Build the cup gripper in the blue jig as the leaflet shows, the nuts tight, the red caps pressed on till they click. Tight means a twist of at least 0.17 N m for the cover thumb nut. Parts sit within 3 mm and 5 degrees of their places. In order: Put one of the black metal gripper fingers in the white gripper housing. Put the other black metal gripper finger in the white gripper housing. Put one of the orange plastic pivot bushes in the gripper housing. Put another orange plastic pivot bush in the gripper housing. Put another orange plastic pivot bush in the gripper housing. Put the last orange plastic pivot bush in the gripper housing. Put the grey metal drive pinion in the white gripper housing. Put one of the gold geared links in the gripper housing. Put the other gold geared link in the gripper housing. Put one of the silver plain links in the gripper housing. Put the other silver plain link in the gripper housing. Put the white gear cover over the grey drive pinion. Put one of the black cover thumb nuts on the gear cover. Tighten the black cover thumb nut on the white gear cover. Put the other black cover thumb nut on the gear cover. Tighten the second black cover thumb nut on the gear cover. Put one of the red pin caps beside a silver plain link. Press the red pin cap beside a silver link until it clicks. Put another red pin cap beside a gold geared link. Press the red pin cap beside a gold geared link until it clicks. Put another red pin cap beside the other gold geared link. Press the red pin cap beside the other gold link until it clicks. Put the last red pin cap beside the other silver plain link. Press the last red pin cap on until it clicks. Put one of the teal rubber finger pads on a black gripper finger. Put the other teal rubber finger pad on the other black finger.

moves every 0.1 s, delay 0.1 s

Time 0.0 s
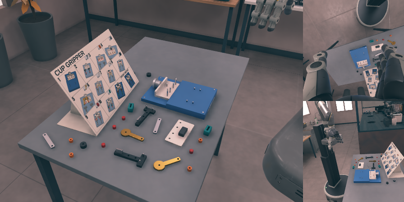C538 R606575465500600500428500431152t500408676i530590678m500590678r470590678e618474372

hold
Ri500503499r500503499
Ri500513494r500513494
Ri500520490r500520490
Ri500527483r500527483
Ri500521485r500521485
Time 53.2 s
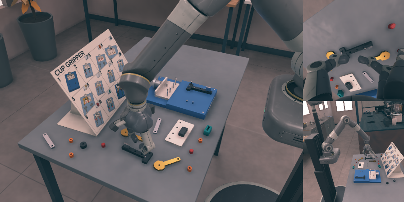C538 R491673409500600499456501590023t500476658i530624657m500522660r470622659e556530406

R500500500501542500500
R501500500501541500500
R501500500500539500500
R500500501500534500500
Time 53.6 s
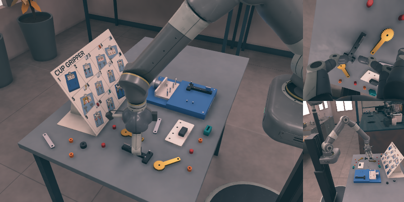C538 R491673409500600500518500598023t500476658i530624657m500522660r470622659e557531399

R500500501500527500500
R500500500500517500500
R500501500501510500500
R500501500501505500500
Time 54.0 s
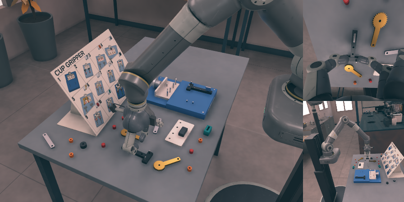C538 R491673410500600500547500588023t500476658i530624657m500522660r470622659e557532395

R500500500500501500500
hold
hold
R500506500
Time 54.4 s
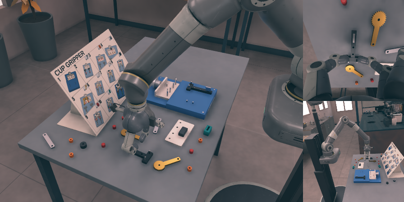C538 R491673410500600500548500588023t500476658i530624657m500522660r470622659e557532395

R501512500
R501518501
R500520500
R500519500
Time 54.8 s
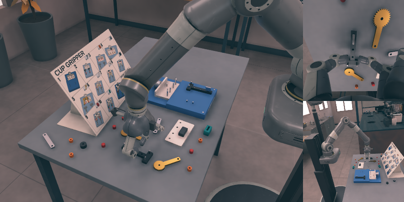C538 R492679410501600500548500588023t500476658i530624657m500522660r470622659e555535395

R500514500
R501509500
R500505500
hold
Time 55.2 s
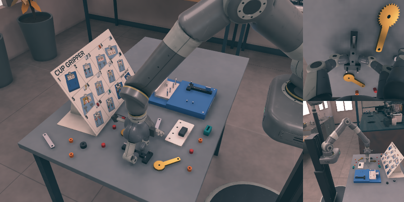C538 R492685410501600500548500588023t500476658i530624657m500522660r470622659e552539395

hold
hold
Rt500504500m500496500r500502498
R500501500t500505500m500495500
Rm500495500
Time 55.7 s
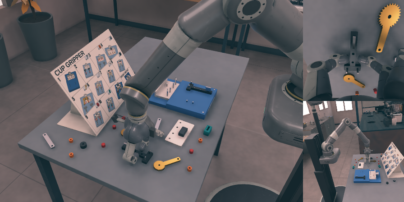C538 R491685409500600500548500588019t500477658i530624657m500520660r470622659e551539395

R500501500t500503500m500495500
Rt500498500m500495500
Rt500499500m500499500
Rt500501499i500498502m500497498r500502498
Rt500504498i500493506m500495497r500498502
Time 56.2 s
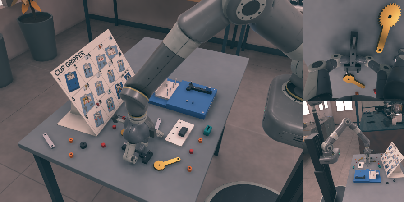C538 R491686410500600500548500588013t500479658i530624657m500516660r470621660e551539395

R501497500m500494497r500493505
R501493500t500505498i500492506m500493497r500492506
R500490501t500505498i500492506r500492506
R500488501i500492506r500492505
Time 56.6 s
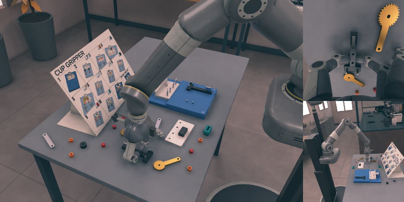C538 R492684409500600500548500588011t500480657i530616664m500515659r470614666e552538395

R501487502t500505498i500492505r500492505
R503487504500499500500i500492505m500493497r500493504
R507489509500497500500i500492505r500492504
R511493514500494500500i500492505r500493504
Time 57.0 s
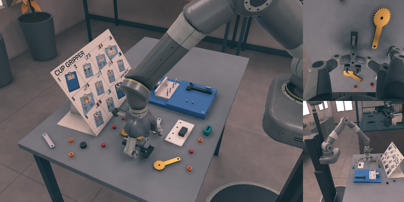C538 R493678412500600500546500589010t500481658i530605671m500515660r470603672e555534396

R514496517500489500500i500494503r500493503
R514496518500483500500t500505498i500497501r500495502
R516496519500477500500t500504499i500498501m500496498r500496502
R517496521500472500500i500497501m500497499r500498501
